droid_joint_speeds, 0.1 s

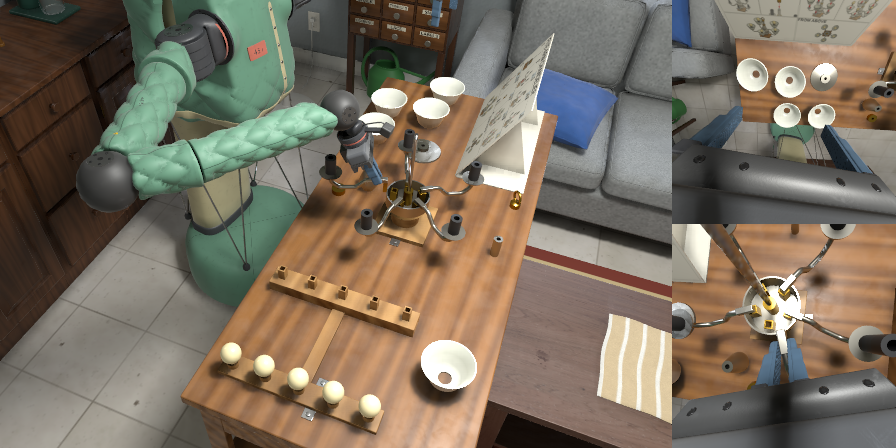R joints 99 67 -94 130 -101 70 38, 663 -257 162, 39 20 -90, 46 -89 0, 11. L joints 122 57 -96 122 -64 98 -114, 589 239 354, 0 0 -100, 0 -100 0, 110. Torso joints 556. Camera 1131 -1228 1101, -36 60 -72, 85 52 1

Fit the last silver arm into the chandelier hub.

[0.05, -0.29, -0.08, 0.02, -0.30, 0.21, 0.99, 1.00, 0.02, -0.01, 0.01, -0.01, 0.02, 0.02, 0.00, 0.00, -0.014]
